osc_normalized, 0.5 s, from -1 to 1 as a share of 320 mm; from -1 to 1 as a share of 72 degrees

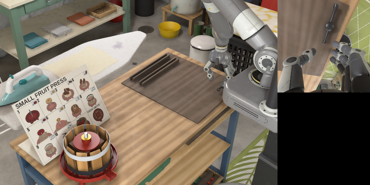R 404 -175 109, -5 -1 -100, -93 -35 5, 47, tips 0 -37 176, 30 34 178, 0 34 178, -30 34 179. Base. Camera -522 1233 1266, 59 -53 -61, -67 -74 0

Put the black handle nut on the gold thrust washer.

[0.008, -0.234, -0.071, 0.002, -0.034, -0.175, 0.37, 0.000, 0.000, 0.000, 0.000, 0.000, 0.000, 0.000, 0.000, 0.000, 0.000, 0.000, 0.000, 0.000, 0.000, 0.000]
